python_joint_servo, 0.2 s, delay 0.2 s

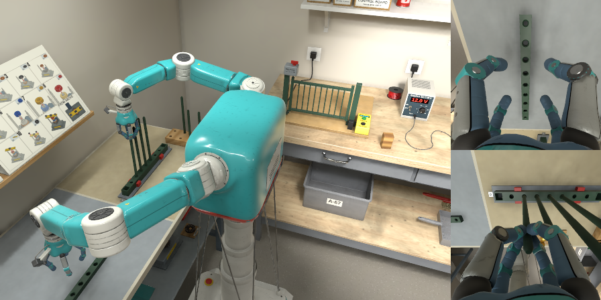R joints 98 29 -80 77 -78 87 22, 493 -45 250, 1 0 -100, -71 -70 0, 5, tips 0 -7 123, 10 0 123, 0 11 124, -9 0 122. L joints 68 95 -84 102 -81 69 66, 395 506 149, -1 0 -100, 69 72 -1, 68, tips 0 41 123, 41 0 123, 0 -41 123, -41 0 123. Torso joints 517. Base. Camera -338 1038 1132, 29 -75 -59, -94 -35 -1
right.servo_j([1.716, 0.514, -1.401, 1.340, -1.369, 1.517, 0.382])
right.gripper.move(0.005)
right.move_thumb(0.000, -0.007, 0.123)
right.move_index(0.010, 0.000, 0.123)
right.move_middle(0.000, 0.011, 0.124)
right.move_ring(-0.009, 0.000, 0.122)
left.servo_j([1.194, 1.650, -1.471, 1.778, -1.417, 1.205, 1.158])
left.gripper.move(0.068)
left.move_thumb(0.000, 0.041, 0.123)
left.move_index(0.041, 0.000, 0.123)
left.move_middle(0.000, -0.041, 0.123)
left.move_ring(-0.041, 0.000, 0.123)
torso.move(0.517)
base.move(0.000, 0.000, 0.000)

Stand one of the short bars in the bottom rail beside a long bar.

right.servo_j([1.702, 0.508, -1.409, 1.342, -1.381, 1.502, 0.385])
right.gripper.move(0.000)
right.move_thumb(0.001, 0.010, 0.112)
right.move_index(-0.016, 0.002, 0.104)
right.move_middle(0.002, -0.017, 0.104)
right.move_ring(0.014, 0.002, 0.106)
